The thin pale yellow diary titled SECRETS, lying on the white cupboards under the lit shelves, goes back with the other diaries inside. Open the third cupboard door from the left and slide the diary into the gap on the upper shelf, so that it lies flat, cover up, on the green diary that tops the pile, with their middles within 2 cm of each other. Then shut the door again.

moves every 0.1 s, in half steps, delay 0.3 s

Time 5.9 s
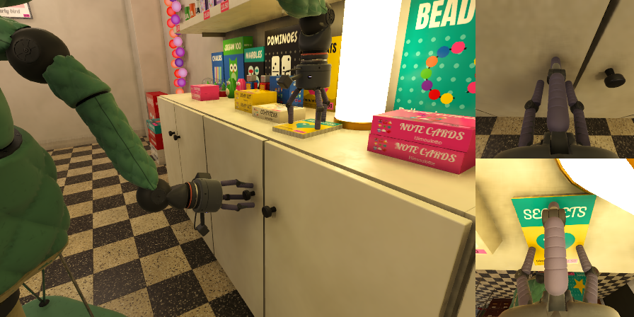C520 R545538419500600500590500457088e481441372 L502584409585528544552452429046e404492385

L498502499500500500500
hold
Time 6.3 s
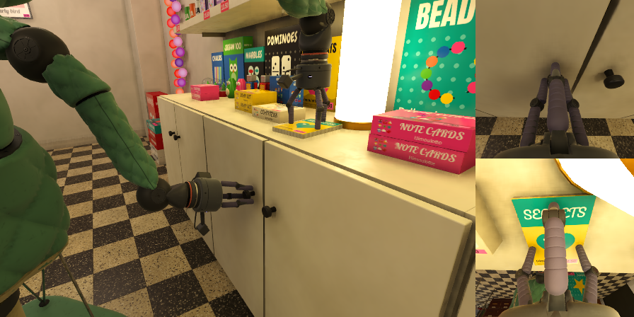C520 R545537419500600500590500457084e481441372 L502583409585527544552452429027e404492385

hold
R496508500500500500497
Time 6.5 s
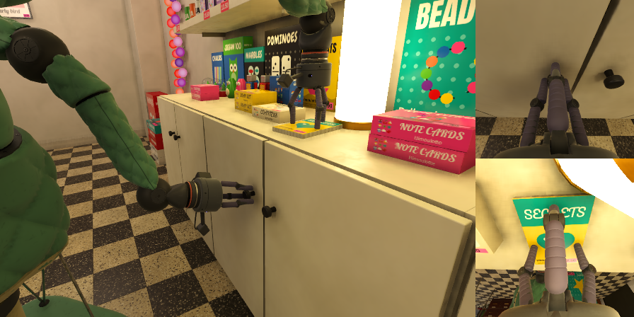C520 R546537419500600500590500457082e481441372 L502583409585527544552452430027e404492385

hold
hold
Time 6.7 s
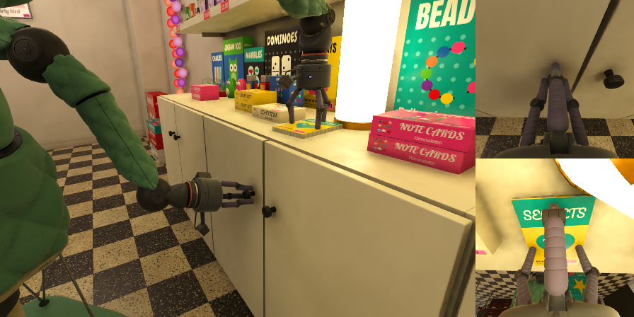C520 R546538419500600500590500457089e481441372 L502583409585527544552452430027e404492385

hold
hold
hold
